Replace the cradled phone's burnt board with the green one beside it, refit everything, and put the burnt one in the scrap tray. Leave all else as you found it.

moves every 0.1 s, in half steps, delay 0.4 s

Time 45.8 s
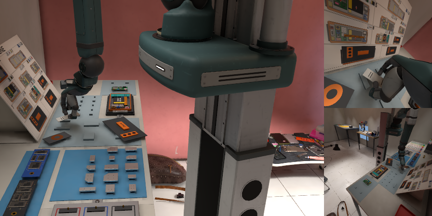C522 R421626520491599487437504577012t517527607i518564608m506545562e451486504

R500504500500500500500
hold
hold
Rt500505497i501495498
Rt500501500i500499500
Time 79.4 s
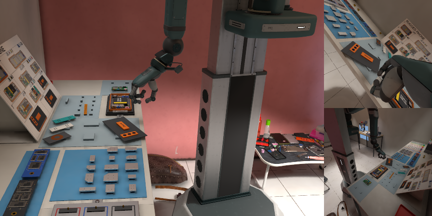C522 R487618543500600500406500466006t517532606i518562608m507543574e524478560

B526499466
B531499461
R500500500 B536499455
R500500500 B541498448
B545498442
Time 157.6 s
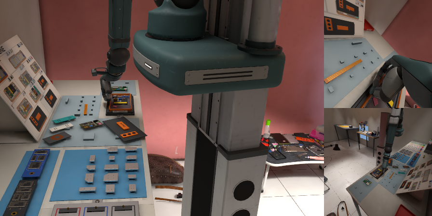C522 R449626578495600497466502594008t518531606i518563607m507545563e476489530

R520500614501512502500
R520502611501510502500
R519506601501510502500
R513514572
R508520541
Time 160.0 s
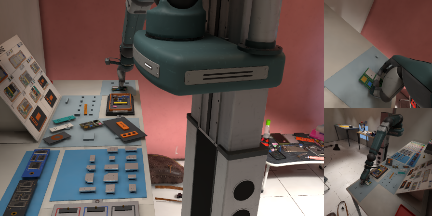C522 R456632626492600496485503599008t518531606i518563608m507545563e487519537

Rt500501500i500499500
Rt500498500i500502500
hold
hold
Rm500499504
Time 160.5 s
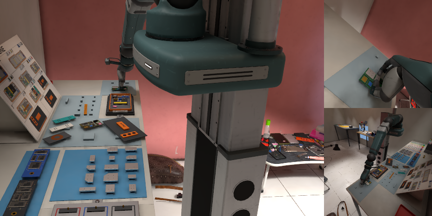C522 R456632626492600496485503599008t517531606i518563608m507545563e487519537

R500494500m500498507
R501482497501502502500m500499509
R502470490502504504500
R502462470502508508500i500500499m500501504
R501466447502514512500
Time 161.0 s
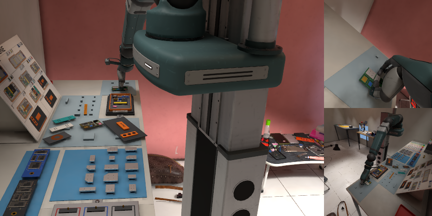C522 R456631626492600496485503599010t517530606i518565608m507543566e487519537

R504480430503518519500m500500502
R505494420504522520500
R504500414503522523500
R503502415503520523500
R503502415503520523500
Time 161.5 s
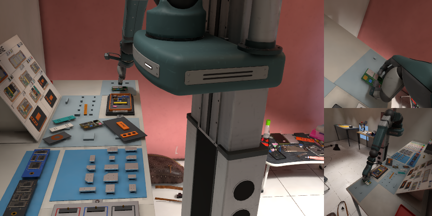C522 R456624616482598500494499600010t517530606i518565607m507544574e486502537

R503502415501520524500
R503502415501518524500
R503504415501518524500
R503504415502516526500
R502504418502516526500
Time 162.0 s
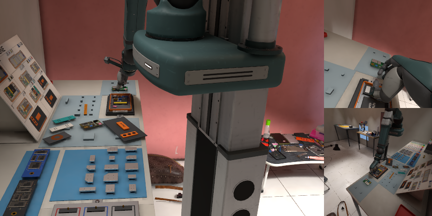C522 R457623594462592509514496599010t517530606i518565607m507543574e484493535

R501506420501514524500
R502512431501512522500
R502518452501508515500
R498520471500504509500
R498512488
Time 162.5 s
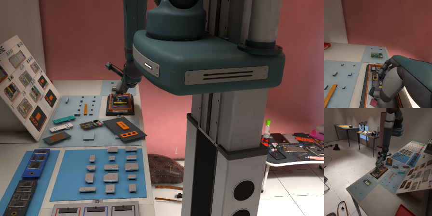C522 R458624573445581518530499595010t517530606i518565607m507543574e481495534

hold
hold
hold
hold
hold
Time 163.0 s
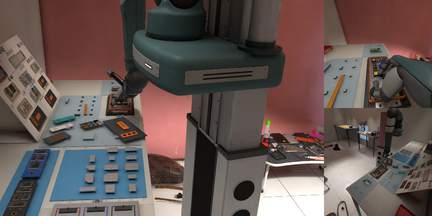C522 R458627565439577520534502594010t517530606i518565607m507543574e480500534

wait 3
R498508501t500501500
R498516501t501505498i501495498m500500499
R497518499t500503500i500496500m499500500
R497516499t501506498i501495498m500500499
R500510500t500500501i500500501m500500501
R500508500t500503499i500496499m500500499
Rt500508496i501491496m500500497
Rt500498501i499502502m500500501
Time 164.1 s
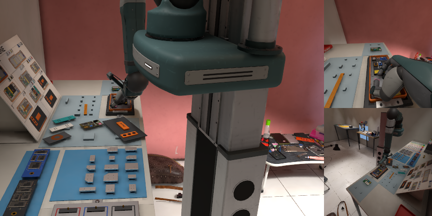C522 R457630566439577520533502594005t518533605i518562607m506543574e479504535

hold
Ri498507504
Ri498507504m500501501
Ri499507503
Ri499507503
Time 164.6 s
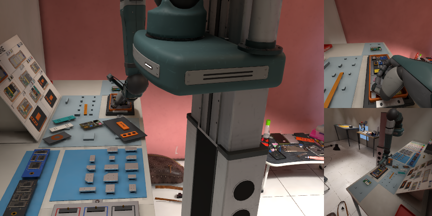C522 R457631566439577521533501594000t518537604i519557605m506543573e479504535

hold
Ri498505502
R496506500498500501500i498504502
R497506499501500502500
hold
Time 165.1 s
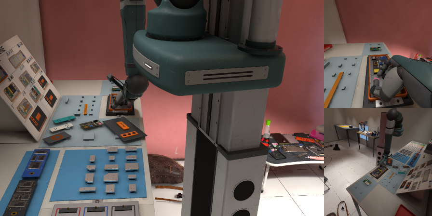C522 R458630566439577521533501594005t518533606i518562608m506544575e479504535

R496506497501500502500
R496506497502500504500i499503502
hold
R497506499501500502500t499500500i499502501
R497506499502500504500i499501501
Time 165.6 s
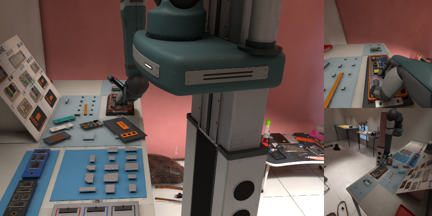C522 R458630566439576522533499594006t518532606i518563608m506544575e479505535

R497506499504500503500t499499500
Ri499501501
hold
Ri499500500
Rt498499501
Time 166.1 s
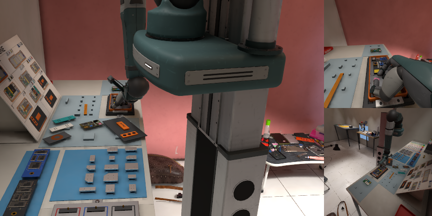C522 R457630566438574525534497594006t518533606i518563609m506544575e479507535

hold
Rt498498501
hold
Rt499504500i501494500
R499506498498500501500
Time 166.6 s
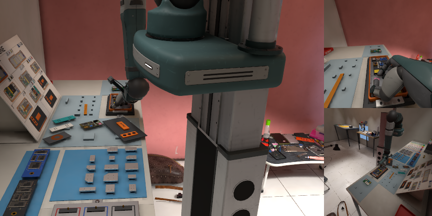C522 R457630566437574525533496594006t518533606i518563609m506544575e479507535

R499504498497500499500i501495499
R500504500497500499500
Rt499501500
Rt499497499i500498499m500500499
Rt499500499i500496499m500500497
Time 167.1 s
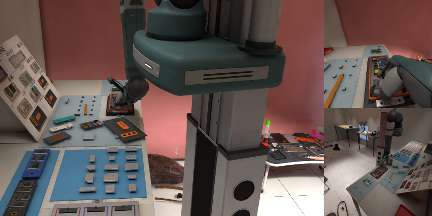C522 R457630566437574525534497594002t518535607i518559609m506544575e479507535

Rt500500499m500500497
Rt500501499m500500497
Rt500502499m500500497
Rt499501501i499503501m500500502
Ri499504502m500499503
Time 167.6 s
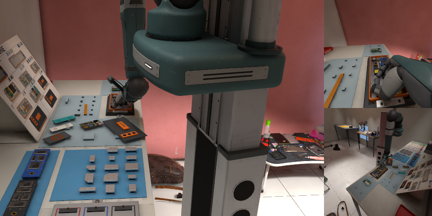C522 R457630566438574524534497594000t518536605i519555607m507544573e479507535

Ri499505502
Rt500499501m500500502
Ri499504502
hold
Rt499499502
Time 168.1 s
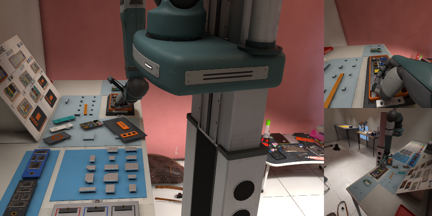C522 R457631566438574524534497594000t518538605i519555607m507543573e479507535

hold
Rt499499501
Rt499498501
R497498499
R497488499498498496500
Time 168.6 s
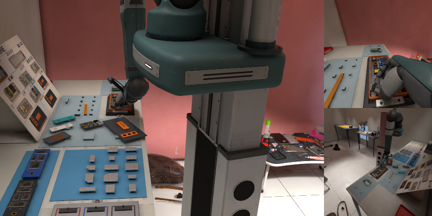C522 R457630566438574524534497594000t518538606i519556608m507543574e479507535

R498482501497494490500i500501500
R498482501498488483500t500501499i500498499
R498486501497484477500
R498486501496482475500
R498486501497482477500
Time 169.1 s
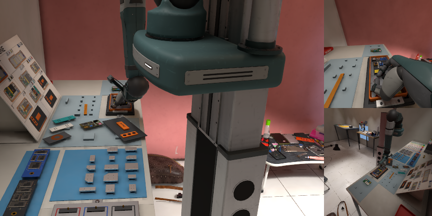C522 R457629566439576523532497595000t517537607i518559609m507543574e479503535

R498486501497480477500
R498488501497480477500
R498488501497480477500
R498488501497480477500
R496486502495478478500
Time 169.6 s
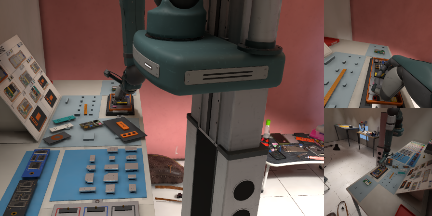C522 R457626566453587513517495598000t517537606i518557608m507543574e479494533

R496486502495478478500
R498488501496478480500
R497490499497480481500
R497492499497484486500
R498496501498492492500
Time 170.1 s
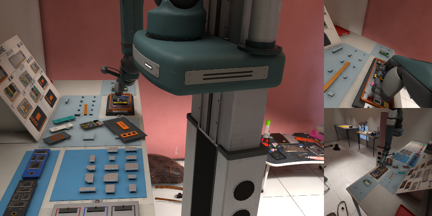C522 R458623566471596502497497600000t517537606i518557608m507543574e479486531

hold
R500500500
R499500498500500500500
hold
R500500500
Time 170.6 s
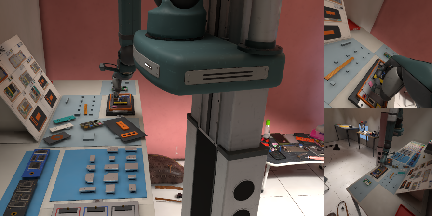C522 R458621566483598497484500599000t517537606i518557608m507543574e479482529

hold
Rt501495505i499507508
Rt500483515i496523517
Rt500462518i497539515
Rt497459511i499536507
Rt499469502i500525499
Rt499485498i501511498
hold
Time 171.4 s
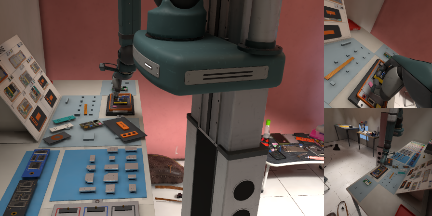C522 R458621566483598497484500599016t518527617i515573622m507543574e479482529

Rt499498499
Rt499511501i500492501
Rt499515501i499489501
Rt500515501i500485501
Rt500512500i500487500
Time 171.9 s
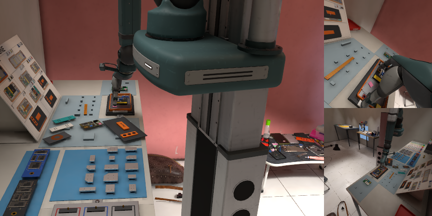C522 R458621566483598497484500599071t516489623i516605624m507543574e479482529

Rt500512500i500487500
Rt500513500i500488500
Rt500511500i500488500
Rt500509500i500488500
Rt500509500i500488500
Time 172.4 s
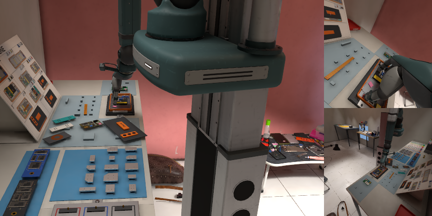C522 R458621566483598497484500599043t515507625i515587625m507543574e479482529

Rt500509500i500490500
Rt500509500i500495500
Rt500504500i500497500
Rt500502499i500497499
Rt501507498i501491498m500500498
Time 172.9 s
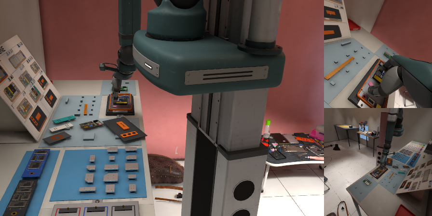C522 R458621566483598497484500599020t515522625i515570625m507543574e479482529

Rt500502500i500499500m499500500
Rt500506499i500495499m500500499
Rt499498501i499504501m500500501
hold
hold
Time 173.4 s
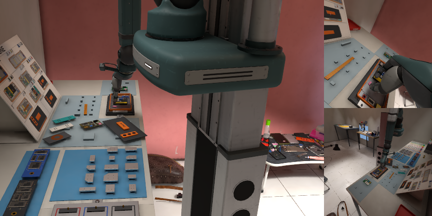C522 R458621566483598497484500599007t515530624i516561625m507543574e479482529

hold
Rt500499500
hold
hold
hold
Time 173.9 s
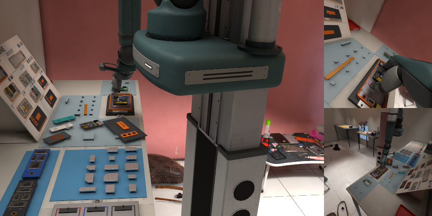C522 R458621566483598497484500599008t515530624i515563625m506543574e479482529

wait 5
R500502500
R502504499
R503504501
R503504501
R502506499
R502506499
hold
R501504502
R503506501
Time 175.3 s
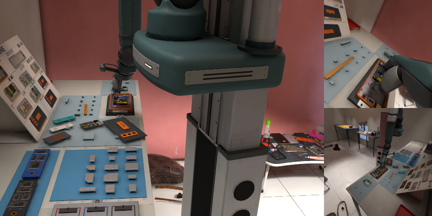C522 R458622566483598497484500599008t515530624i515563625m506543574e479483530

R502506499
R500504500
R501504502
R503502501500502500500
hold
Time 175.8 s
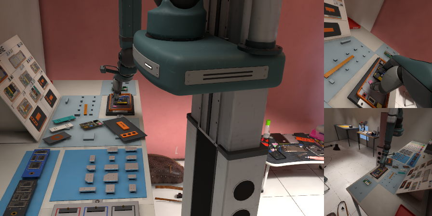C522 R459623566483599497484500599008t515530624i515563625m506543574e480485530

R500500500500500500500
hold
R500500500501502502500t500502500i500499500
R502500499500506504500t501507498i501494498m500500499
R501500497500510509500t500502500i500499500m499500500
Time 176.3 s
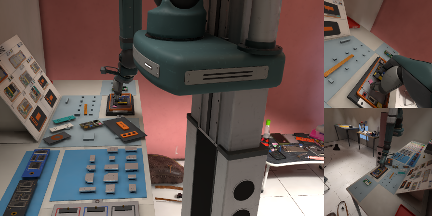C522 R459624566483598497484500599008t515530624i515563625m506543574e480485531

R501502497502514512500t501506499i501495499m500500499
R504502498502518517500t501510497i502491497m500500497
R504502498503520519500t500498501i500502501m500500501
R504502498503520519500
R504504498503518519500
R504504498503518519500
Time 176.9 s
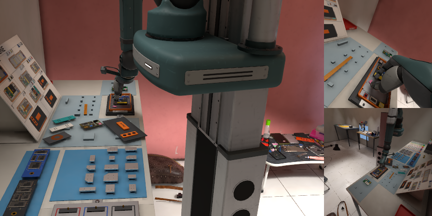C522 R459624566475597500493498600000t516536624i516558624m506543573e480487531

R504504498501518520500
R504502498501518520500
R503504496501518520500
R501504497503516519500
R501504497503516519500
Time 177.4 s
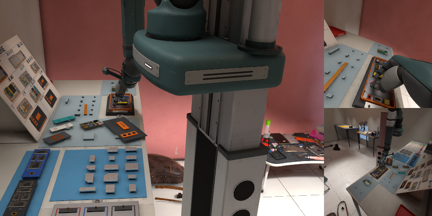C522 R459625565460591508511496599004t515533625i516561626m506543575e480491533

R502504499502514517500
R502510499502510512500
R502514499501506506500
R500514500
R500510500
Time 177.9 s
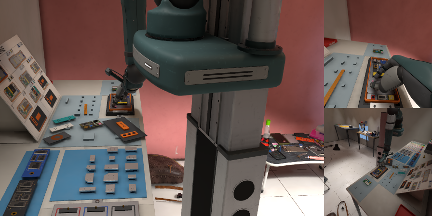C522 R459625565446583516526498596004t515533625i516561626m506543575e480497534

hold
R500506500t497498500i499500500
hold
hold
Rt496498500
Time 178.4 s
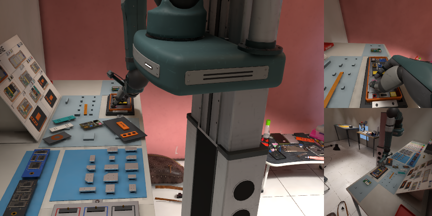C522 R459627565443580519530499595004t517534625i516561626m506543575e480500534

hold
hold
R502502499t496498500i500501500
R501496497t495498500
R499492498502496495500
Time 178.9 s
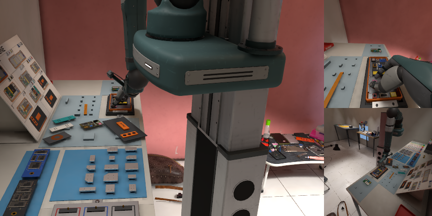C522 R459627565443580519530499595004t517533624i515561626m506543575e480500534

R497492499503490489500t497498500
R496494502505486484500t501500500
R495496503506482481500t503501500
R494496501509482482500
R494496501509482482500
R496496500508482480500
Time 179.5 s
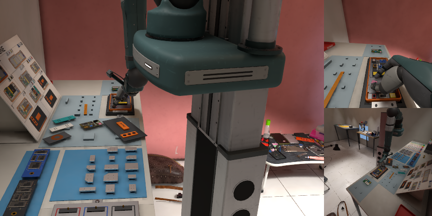C522 R459626565446583518525496597007t512531624i516561625m506543575e480497534

R494496501508482480500
R493498499508482480500
R494498501508482480500
R494498501508482480500
R494496501509482482500
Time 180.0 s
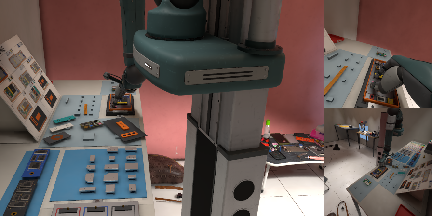C522 R458625565459590516507486599006t515532624i516561625m506543575e479495533

R495496498509482482500
R495498498507482483500
R495500498506486486500
R496504500503490489500
R498506501502494495500
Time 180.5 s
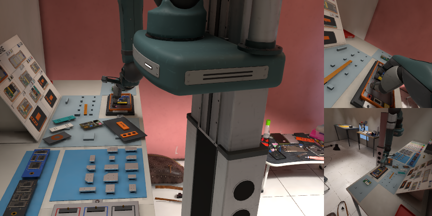C522 R457625566472595517488479597006t515532624i516561625m506543575e478493532

R500506500
R501506497
hold
R500500500
hold
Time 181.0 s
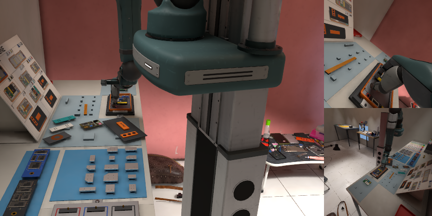C522 R456626566480596518476478594006t515532624i516561625m506543575e477494532

hold
R500500504
R500500509
R499500512500500500500
R498500513
R499500514500502500500
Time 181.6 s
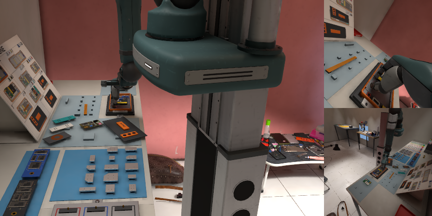C522 R456626566480596518476478594005t515532624i516561625m506543575e477494532

R499500512
R500500509
R497500508
R497500508
R499502507t500502500
